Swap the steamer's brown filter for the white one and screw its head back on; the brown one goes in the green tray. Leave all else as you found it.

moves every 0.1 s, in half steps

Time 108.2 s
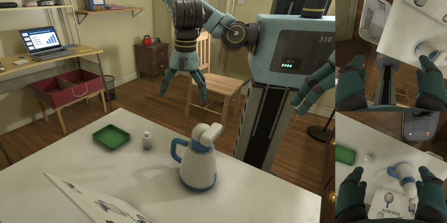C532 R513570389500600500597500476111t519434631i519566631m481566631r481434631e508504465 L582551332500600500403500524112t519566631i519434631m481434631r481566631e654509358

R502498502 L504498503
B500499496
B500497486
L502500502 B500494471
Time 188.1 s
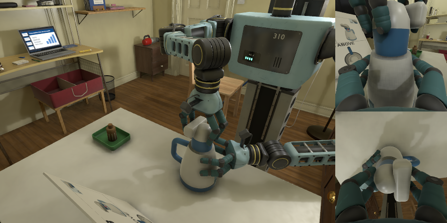C532 R525587361500600500427500569063t518462631i519541631m481543631r481462631e505540435 L527608360400500500500501600069t519542631i519457631m481444631r481556631e658595364

R502500502500502500500t500499500i500500499r500501500
R502500502500514500500t500510499i500485499m500485499r500514498
R502500502500530500500t500520496i500471494m500470495r500528493
R503498505500554500500t500527493i500459489m500459489r500539487
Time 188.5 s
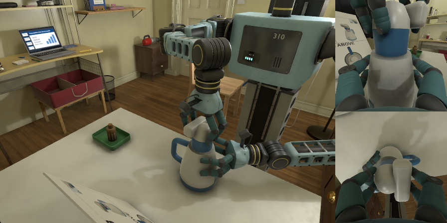C532 R525587362500600500434500575059t519464631i519539631m481541631r481465631e505540435 L527608360400500500500501600069t519542631i519457631m481444631r481556631e658595364

R503498505500578500500
R503498505500604500500
R505498505500624500500i500460488
R506498503500634500500
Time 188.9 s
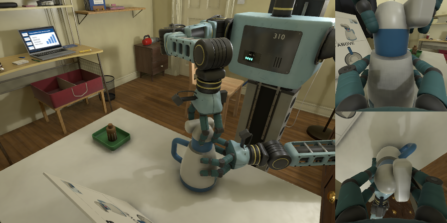C532 R526588362500600500485500599058t519464630i519539631m481541631r481465631e505540435 L527608360400500500500501600069t519542631i519457631m481444631r481556631e658595364

R504498503500640500500
R504498503500642500500e505514495
R502498502500642502500
R502498502500642502500
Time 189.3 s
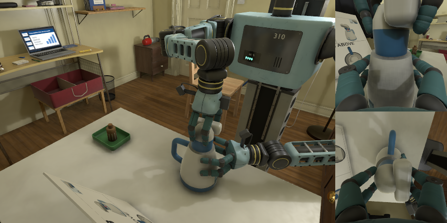C532 R527588361500600500559500581058t519464630i519539631m481541631r481465631e506542435 L527607360400500500500501600069t519542631i519457632m481444631r481556631e658595364

R502500500500642500500
R502500500500642500500
R500500500500642500500
R500500502500642500500
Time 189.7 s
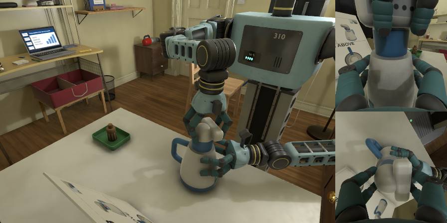C532 R527588360500600500599500515058t519464630i519539631m481541631r481465631e506543434 L527607360400500500500501600069t519542631i519457632m481444631r481556631e658595364

R500500502500640500500
R500500502500630500500
R500500502502614500500
R500500502502592500500
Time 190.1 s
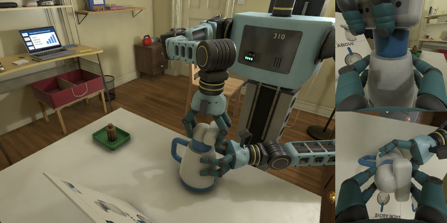C532 R527588360500600499585500448058t519464630i519539631m481541631r481465631e507543434 L527607360400500501501502600069t519542631i519457632m481444631r481556631e658595363

R500500502502572500500
R500500502500552500500
R502500502500538500500
R501498504500524500500 Lr500463499
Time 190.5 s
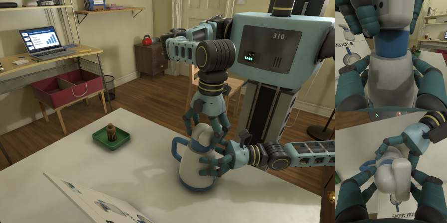C532 R526588359499600500568500427058t518464630i519538631m481541631r481465631e508544433 L527608361400500503503501600069t519542631i519457632m481444631r481555631e657594362

hold
R504498503
hold
hold
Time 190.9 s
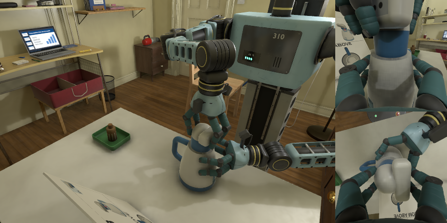C532 R526588359499600500567500426058t518464630i519538631m481541631r481465631e508544433 L527607361400500504504501600069t519542631i519457632m481444631r481555631e657593360

R504498503500504500500t500519496i500470493m500469494r500529492
R504498503500500500500t500506500i500490499m500489500r500510499 Lt500480498i500532494m500529500r500472501
R504498503500498500500t500499500i500501500m500501500r500499500 L502500500t500493500i500511500m500510502r500491502
R504492503500498500500t500497500i500503500m500503500r500497500 L504500501t500501500i500499500m500499500r500501500
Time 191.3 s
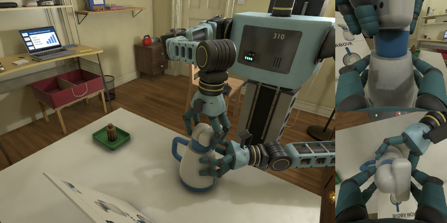C532 R527588359499600500569500427062t518462630i519540631m481543631r481463631e508544433 L527608360400500503503501600071t519543631i519456632m481444631r481556631e657593360

R503466505500498500500t500495500i500505500m500505500r500495500 L506500501t500503500i500497500m500497500r500503500
R501432504t500483500i500516500m500516500r500481500 L510498501t500505500i500496500m500496500r500505500
R502398502t500473500i500522500m500522499r500467498 L530496502t500522499i500480499m500491500r500510500
R502380502t500479500i500520500m500519499r500475499e511424492 L550492501t500522499i500479499
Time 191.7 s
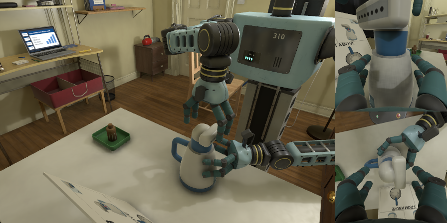C532 R527577359499600499569500428099t518441631i519556632m481559631r481442632e508540432 L530607360400500501501501600095t519556632i519445632m481437631r481564631e659594363

R502386502t500489500i500514499m500511499r500486499e515410492 L579490500t500516499i500484499m500495500r500505500
R502402502t500496500m500504500e516412498 L597486500t500505500e586450491
R502434502i500503500e514440500 L607486500e593436488
Re508468499 L607484500e587424485
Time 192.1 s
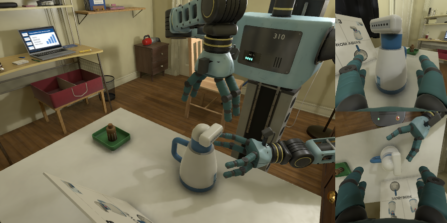C532 R527562359499600500569500428111t518434631i519566631m481567631r481434631e510526432 L545606360400500500500501600112t519566631i519434631m481434631r481567631e672588363

L593486502e573428487
R497496504 L574488503
L548492503
hold
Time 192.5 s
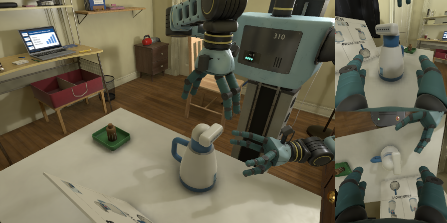C532 R527562359499600500569500428111t518434631i519566631m481567631r481434631e510525432 L557604360400500500500501600112t519566631i519434631m481434631r481567631e683577362

hold
hold
hold
hold
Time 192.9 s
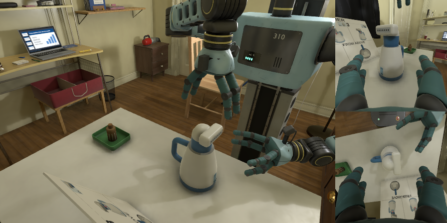C532 R527562359499600500569500428111t518434631i519566631m481567631r481434631e510525432 L557604360400500500500501600112t519566631i519434631m481434631r481567631e683576361

hold
hold
hold
hold
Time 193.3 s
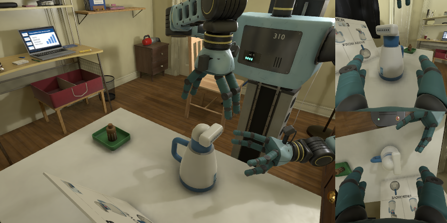C532 R527562359499600500569500428111t518434631i519566631m481567631r481434631e510525432 L557604360400500500500501600112t519566631i519434631m481434631r481567631e683576361

done
